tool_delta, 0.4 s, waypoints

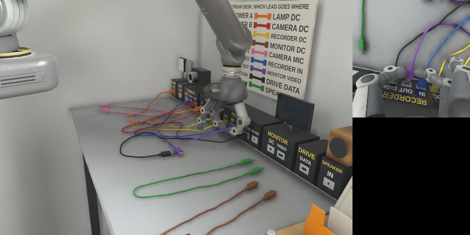R 158 368 896, -3 100 -5, -56 2 83, 16, tips 0 -22 157, 30 95 176, 0 17 159, -30 95 176. Base. Camera 1267, 0 34 94, 100 0 0

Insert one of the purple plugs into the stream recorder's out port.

R493498500500500500485t500510495i500500500m500483491r500501500 B500500500
